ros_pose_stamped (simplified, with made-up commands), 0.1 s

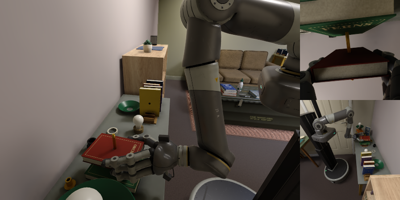R 497 409 136, 94 31 -16, -29 94 16, 109, tips 0 -68 177, 30 64 179, 0 64 178, -30 96 176. Base. Camera 248 660 510, 47 -75 -46, -85 -53 2
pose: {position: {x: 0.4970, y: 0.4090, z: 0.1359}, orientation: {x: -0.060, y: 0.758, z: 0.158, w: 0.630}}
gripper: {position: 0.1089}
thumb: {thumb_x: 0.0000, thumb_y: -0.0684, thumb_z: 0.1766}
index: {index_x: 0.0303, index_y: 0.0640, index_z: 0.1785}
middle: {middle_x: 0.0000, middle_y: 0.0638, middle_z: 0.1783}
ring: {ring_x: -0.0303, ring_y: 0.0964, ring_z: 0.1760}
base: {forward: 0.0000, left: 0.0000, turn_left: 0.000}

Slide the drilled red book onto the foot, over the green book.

pose: {position: {x: 0.4964, y: 0.4078, z: 0.1024}, orientation: {x: -0.059, y: 0.760, z: 0.161, w: 0.627}}
gripper: {position: 0.0940}
thumb: {thumb_x: 0.0000, thumb_y: -0.0362, thumb_z: 0.1760}
index: {index_x: 0.0303, index_y: 0.0362, index_z: 0.1775}
middle: {middle_x: 0.0000, middle_y: 0.0366, middle_z: 0.1774}
ring: {ring_x: -0.0303, ring_y: 0.0960, ring_z: 0.1761}
